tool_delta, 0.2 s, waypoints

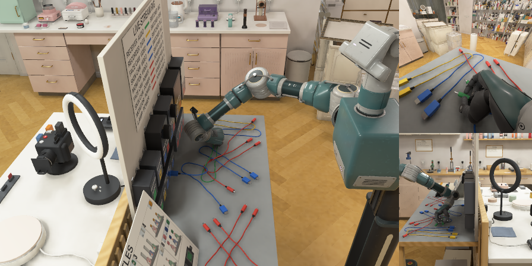R 30 964 1301, -12 81 57, 98 -1 22, 0, tips 18 34 108, 19 55 109, 7 44 68, -10 40 61, -21 40 55. Base. Camera 972, -2 58 81, 100 3 0

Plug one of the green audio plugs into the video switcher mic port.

R512501484500500500499t502516490i504484490m500500498r500500498l500500499 B500500500
